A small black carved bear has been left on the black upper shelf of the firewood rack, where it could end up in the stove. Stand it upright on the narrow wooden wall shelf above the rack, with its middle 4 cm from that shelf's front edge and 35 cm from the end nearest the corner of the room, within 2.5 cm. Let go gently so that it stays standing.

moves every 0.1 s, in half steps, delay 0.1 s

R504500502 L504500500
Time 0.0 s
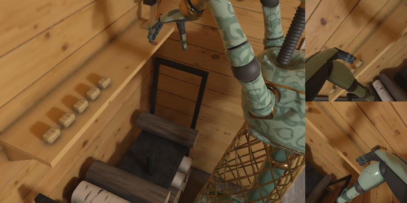C541 R561596492500600500409500541080t513490603i518589604m503590605e616587511 L518596430500600500591500459080t513510603i518411604m503411605e568594402

R504504502 L504504500
R504514500e496514500 L506512503e498514504
R504524500e496526498 L506524503e497526506
R504534502e496538498 L504534502e497536506
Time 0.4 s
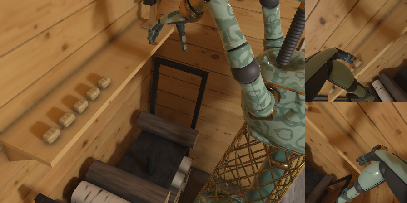C541 R561598492500600500409500541080t513490603i518589604m503590605e616588511 L518598430500600500591500459080t513510603i518411604m503411605e568595402

R504544502e498542504 L504544500e496542498
R504554500e499544510 L504554500e495548485
R506548501e497542506 L504548500e497546492
R506540501e496542500 L506540501e498542502
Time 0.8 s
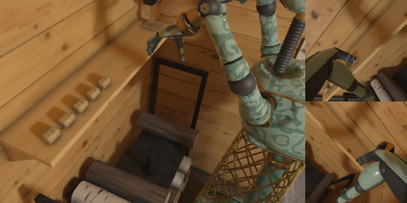C541 R561608492500600500409500541080t513490603i518589604m503590605e616597512 L518608430500600500591500459080t513510603i518411604m503411605e568604400

R504540502e496542498 L506538503e497540506
R504542502e496542500 L506540503e498542504
R504540502e494542497 L504540502e497542506
R504540502e494542497 L504540500e498542504
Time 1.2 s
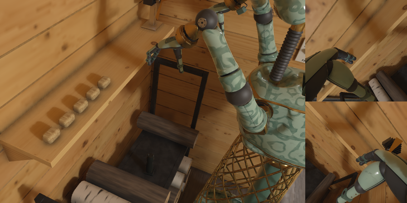C541 R561617492500600500409500541080t513490603i518589604m503590605e616606513 L518617431500600500591500459080t513510603i518411604m503411605e568613400

R504542500e496542500 L504542500e496542502
R504542500e496542500 L504542500e496542502
R504542500e496542500 L504540500e498542504
R504540502e496542498 L504538502e497540506
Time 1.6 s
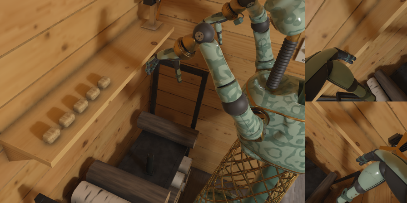C541 R561626492500600500409500541080t513490603i518589604m503590605e616615513 L518626430500600500591500459080t513510603i518411604m503411605e568622399

R504538502e496542496 L504538502e497540506
R504540502e496542498 L504540502e498542502
R504540500e496542498 L504540500e498540504
R504540500e496542498 L504540500e498542504
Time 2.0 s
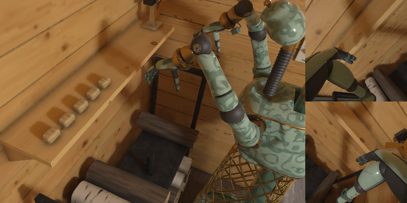C541 R561635492500600500409500541080t513490603i518589604m503590605e616623513 L518635431500600500591500459080t513510603i518411604m503411605e568631400

R504536500e494542495 L504536500e497540508
R504528502e493540487 L504528502e498534518
R504518502e495528489 L504516502e498522518
hold
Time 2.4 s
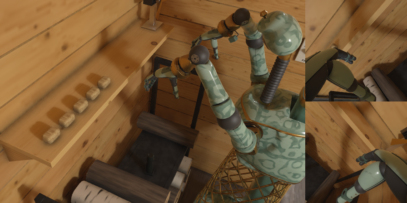C541 R561641492500600500409500541080t513490603i518589604m503590605e616632511 L518642430500600500591500459080t513510603i518411604m503411605e568639401

hold
hold
hold
hold
L499522506506494501500t500495501i500505501m500505500
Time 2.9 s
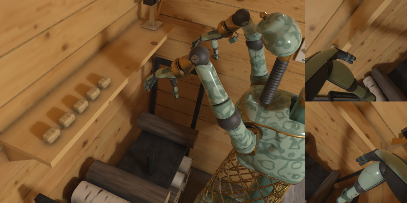C541 R562642492500600500409500541080t513490603i518589604m503590605e616633511 L518642430500600500591500459080t513510603i518411604m503411605e568640402

L495544514512490501500
L492558517516486504500t500495501i500506501m500505500
L490570519520484504500i500501500m500501500
L492584523524482502500t500491501i500505501m500502500e481560442
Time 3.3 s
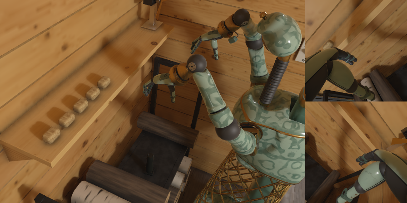C541 R561642492500600500409500541080t513490603i518589604m503590605e616633511 L517650433499600507594504465077t513505604i518417605m504415605e567645393

L491594529528480503500t500498500i500501500m500503500
L493600529528478503500t500493501i500505501
L497602530528478503500t500502499i500498499m500501500
L501602528528480505500t500503499i500499499
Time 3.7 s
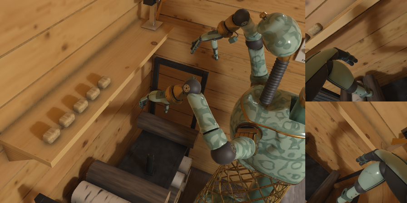C541 R561642492500600500409500541080t513490603i518589604m503590605e616633511 L513672440493596528598512484067t513499605i518421606m504418605e564661379

L503602526528480505500i500498499
L505602527528480503500t500502500
L506602525528480503500
L508602523528480503500
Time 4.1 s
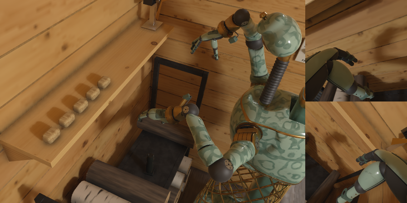C541 R562642492500600500409500541080t513490603i518589604m503590605e616633511 L513692445485589544599516500071t513503604i518419605m504418605e563669375

L510604521530480503500
L512602517530480505500
L513600515529480507500
L515598513529480507500
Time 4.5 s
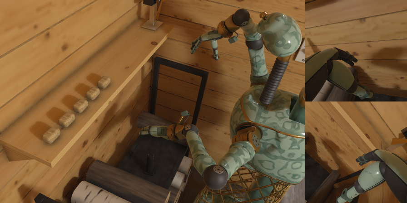C541 R561642492500600500409500541080t513490603i518589604m503590605e616633511 L514714450476577559597516518072t513503605i518419605m504418605e561678375

L519596512531480507500e458550538
Re495504493 L519592510531480507500e461562546
L522592506531482507500
R504500500 L526590503531484509500
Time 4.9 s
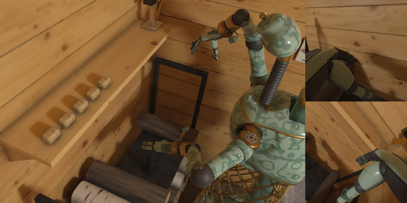C541 R561642492500600500409500542080t513490603i518589604m503590605e616634510 L517735453462561570592515537072t513503605i518419605m504418605e552688383

L528588501531484509500
L528584497531482509500
L529582493529482509500
L529580489529484509500
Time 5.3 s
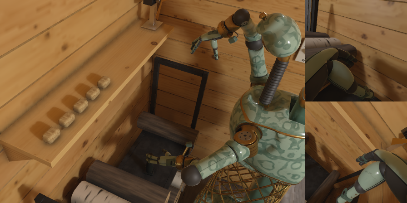C541 R561642492500600500409500541080t513490603i518589604m503590605e616634510 L522756453447537577584510553072t513503605i518419605m504418605e550711398

L529574487529484509500
L530564485525486508500
L526554484522488506500
L519540486518490506500
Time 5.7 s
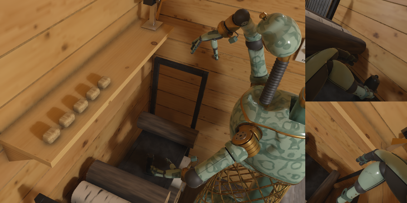C541 R562642492500600500409500541080t513490603i518589604m503590605e616634510 L527769450438518576578504562072t513503605i518419605m504418605e556723404

L515528489514492503500
L509516495
hold
hold
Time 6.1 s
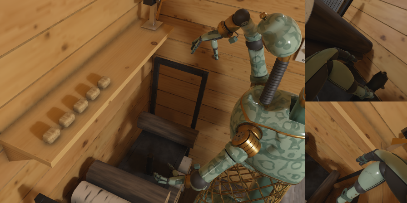C541 R562642492500600500409500541080t513490603i518589604m503590605e616634510 L530775448434508574575500567072t513503605i518419605m504418605e562730407

hold
L489508513t500492500i500509500m500508500
L475518528t500488500i500513500m500512500
L468524541t500489500i500512500m500512500
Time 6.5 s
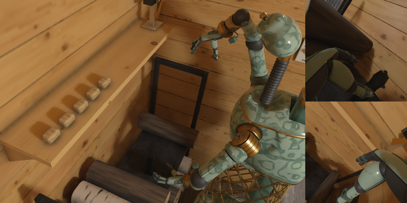C541 R562642492500600500409500541080t513490603i518589604m503590605e616634510 L528777450434509574575500567063t513499605i518424605m504422605e562730408

L464524545t500497500i500505500m500505500
L464518545t500497500i500502500m500504500
L466512539500500500500i500502500m500501500
L475506528t500488499i500509499m500504499
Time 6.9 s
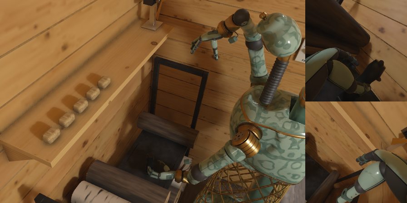C541 R561642493500600500409500541080t513490603i518589604m503590605e616634510 L520782459434509574575500567047t513491605i518432605m504431605e565733417

L486504517t500499500i500501500m500501500
Lt500501500i500498500
L502500502
L502498500
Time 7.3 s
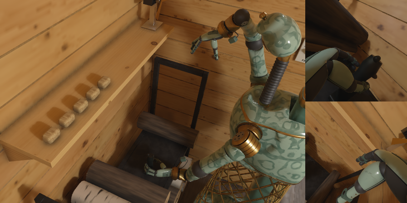C541 R562642492500600500409500541080t513490603i518589604m503590605e616634510 L517782462434508574575500567042t513488605i518434605m504433605e566734422

hold
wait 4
L504498500
hold
hold
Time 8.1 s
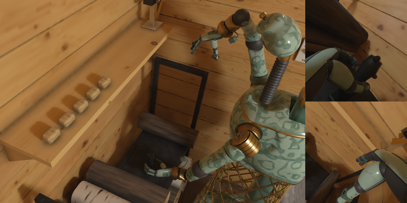C541 R561642492500600500409500541080t513490603i518589604m503590605e616634510 L517782462434509574575500567043t513489605i518433605m504433605e566734422

hold
L500498504t500495500i500505500m500505500
L497498506
Lt500495500i500505500m500505500
Lt500495500i500504500m500505500
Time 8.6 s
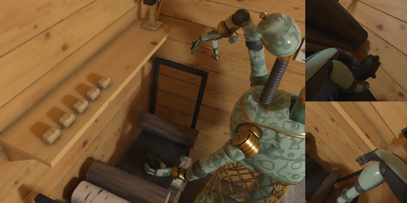C541 R561642492500600500409500541080t513490603i518589604m503590605e616634510 L517782463434509574575500567037t513486605i518436605m504436605e566734422

Lt500496500i500504500m500505500
Lt500495500i500504500m500505500
Lt500500499i500504500m500501500
Lt500498499i501500500
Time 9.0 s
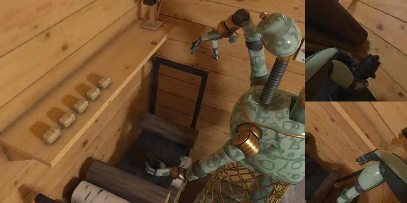C541 R562642492500600500409500541080t513490603i518589604m503590605e616634510 L517782463434509574575500567028t513482605i518441605m504441606e566734422

Lt500492498i500502499m500502499
Lt501487498i500505499m500504499
Lt501485497i499508498m500505498
Lt501487497m500506498
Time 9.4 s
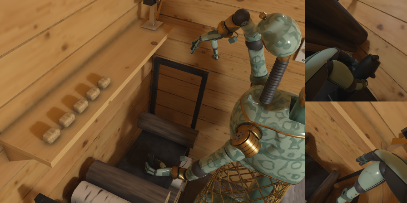C541 R562642492500600500409500541080t513490603i518589604m503590605e616634510 L517782463434509574575500567027t513480604i518441605m504441605e566734422

Lt501487497i499509498
hold
hold
L502482500
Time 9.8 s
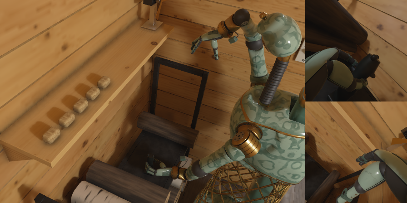C541 R562642492500600500409500541080t513490603i518589604m503590605e616634510 L517782463434509574575500567026t513480604i517442605m504442605e566734422

L500460500
L500440502e461468464
L502424502
L500408502
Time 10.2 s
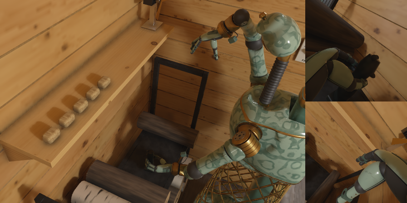C541 R561642492500600500409500541080t513490603i518589604m503590605e616634510 L516773463433509574574500567026t513480604i517442605m504442605e560729417

L500396504500498502500
L499390506
L497390508502498502500
L497390508
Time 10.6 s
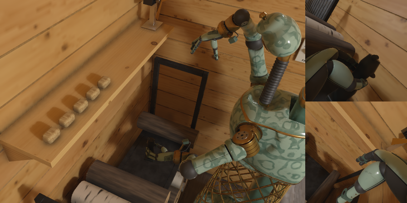C541 R561642492500600500409500541080t513490603i518589604m503590605e616633510 L516750464432510573573500568026t513480604i517442605m504442605e551717409

L499390506
L499392506500498502500
L499392506e488454483
L499390506
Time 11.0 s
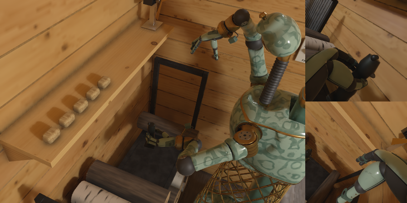C541 R561642492500600500409500541080t513490603i518589604m503590605e616633510 L515723465431510572572500569026t513480604i517442605m504442605e545703404

L500390504
L502390502
L502390502
L504390502
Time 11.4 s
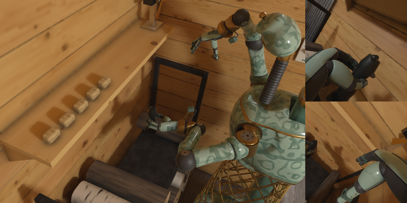C541 R561642492500600500409500541080t513490603i518589604m503590605e616633511 L514702465432510572573500569026t513480604i517442605m504442605e544694402

L504392500502502500500
L506392501e503452488
L506390499502502502500
L506390499500502502500
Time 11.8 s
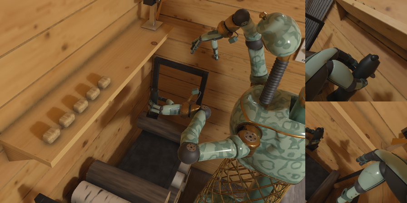C541 R561642492500600500409500541080t513490603i518589604m503590605e616633511 L515679465432509573573500568026t513480604i517442605m504442605e544681400

L508392497500504502500
L508392497
L506392497500504500500
L506390497502506500500e513460507
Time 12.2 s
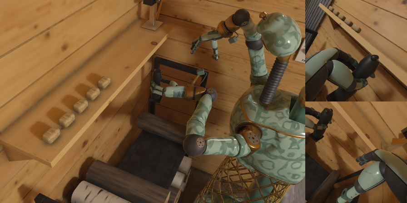C541 R561642492500600500409500541080t513490603i518589604m503590605e616633511 L516655464434509575575500566026t513480604i517442605m504442605e547669399

L506390497502506502500e511464511
L502392498500506502500
L496394500500506502500
L482396504502506502500
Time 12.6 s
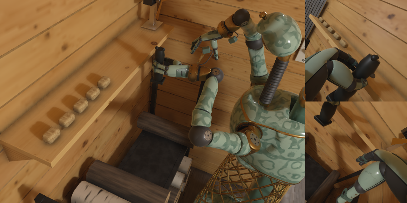C541 R561642492500600500409500541080t513490603i518589604m503590605e616633511 L516631464438510578578500562026t513480604i517442605m504442605e550660401

L465406511502506502500
L438438522502506502500
L417474530500506502500
L417504530500504502500
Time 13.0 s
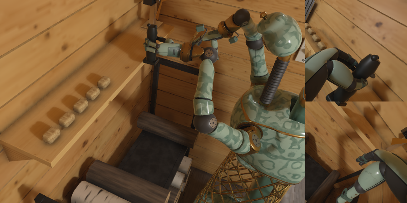C541 R562642492500600500409500541080t513490603i518589604m503590605e616633511 L503614468443510582582500557026t513480604i517442605m504442605e553652411

L431518526502502502500
L452520517e486520525
L473518511
L489510507500500500500
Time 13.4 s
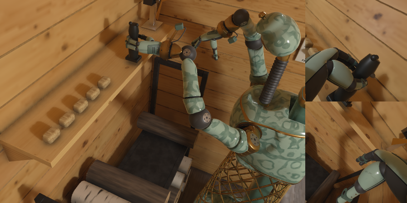C541 R561642492500600500409500541080t513490603i518589604m503590605e616633511 L491617472444509582583500556026t513480604i517442605m504442605e551654415

hold
hold
hold
hold
hold
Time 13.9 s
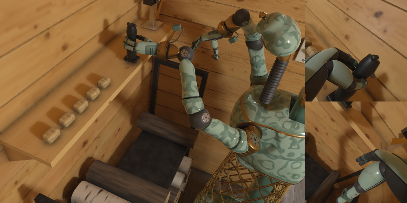C541 R562642492500600500409500541080t513490603i518589604m503590605e616633511 L490618473444509582583500556026t513480604i517442605m504442605e550655416

hold
hold
L506500501
hold
hold
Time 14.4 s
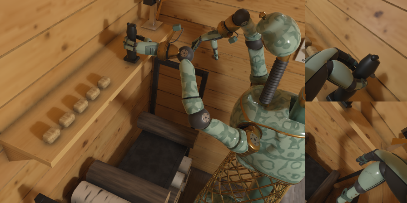C541 R561642492500600500409500541080t513490603i518589604m503590605e616633511 L490618473444509582583500556026t513480604i517442605m504442605e550655416

L504500502
L504502502
L504506500
L504508500
L504508500
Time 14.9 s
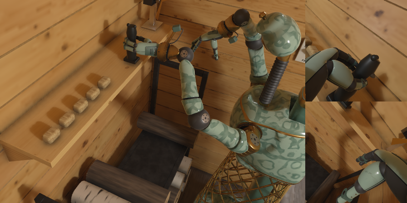C541 R561642492500600500409500541080t513490603i518589604m503590605e616633511 L490619473444509582583500556026t513480604i517442605m504442605e550656415

L504506500
L504506500
L502508502t500487497i501508498
L502500500
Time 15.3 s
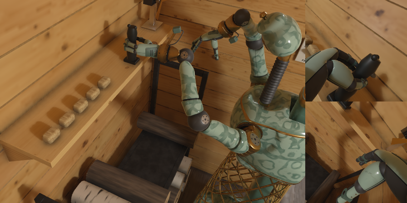C541 R562642492500600500409500541080t513490603i518589604m503590605e616633511 L491620473444509582583500556026t514481604i517442605m504442605e550656414

hold
L502498500
hold
hold
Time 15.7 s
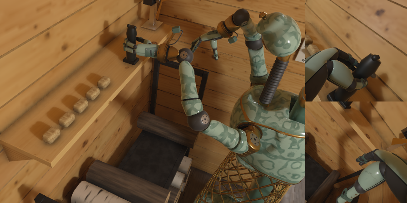C541 R561642492500600500409500541080t513490603i518589604m503590605e616633511 L490620473444509582583500556026t513481604i518442605m504442605e550656415

hold
L506500501t499492499i500505499m500504499
Lt500498500i500501500m500501500
L504500498t500501500i500499500m500499500
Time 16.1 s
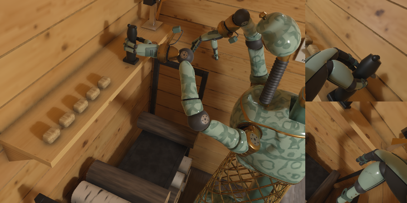C541 R562642492500600500409500541080t513490603i518589604m503590605e616633511 L491620473444509582583500556027t513481605i518442605m504441605e550656414

L506500499t500502500i500497500m500497500
L508500497t500503500i500496500m500496500
L511500491t500505500i500495500m500494500
L518500482t500513500i500487500m500487500
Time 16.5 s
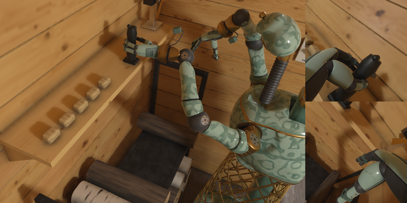C541 R561642492500600500409500541080t513490603i518589604m503590605e616633511 L491620472444509582583500556033t513484605i518438605m504438605e550656414

L525500470t500517500i500482500m500483500
L532498457
L539500446i499492500
L544500442
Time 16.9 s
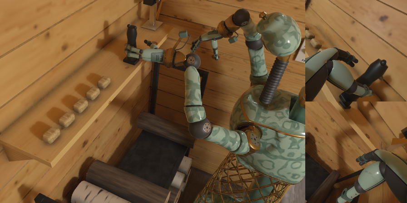C541 R561642492500600500409500541080t513490603i518589604m503590605e616633511 L496620464444509582583500556066t513500605i518421605m504421606e550657407

L544500444
L537500453
L529500467
L520498480
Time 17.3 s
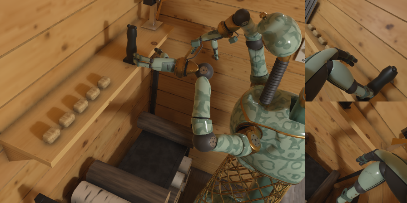C541 R562642492500600500409500541080t513490603i518589604m503590605e616633511 L504620452444509582583500556069t513502605i517419606m504420606e553659396

L511498487
L507500495
hold
hold
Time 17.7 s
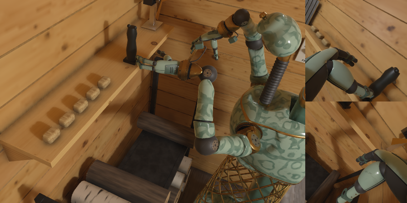C541 R561642492500600500409500541080t513490603i518589604m503590605e616633511 L506620450444509582583500556069t513502605i517419606m504420606e554660393

hold
hold
hold
hold
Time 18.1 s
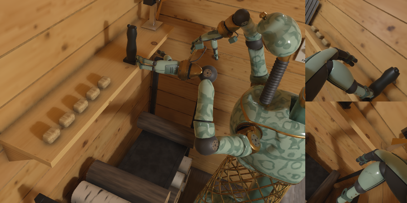C541 R561642492500600500409500541080t513490603i518589604m503590605e616633511 L506620450444509582583500556069t513502605i517419606m504420606e554660393

hold
hold
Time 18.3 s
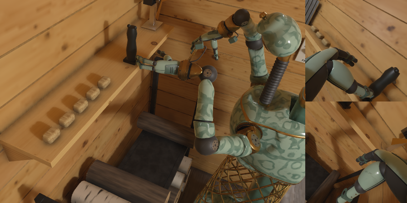C541 R561642492500600500409500541080t513490603i518589604m503590605e616633511 L506620450444509582583500556069t513502605i517419606m504420606e554660393

hold
hold
hold
hold
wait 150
done
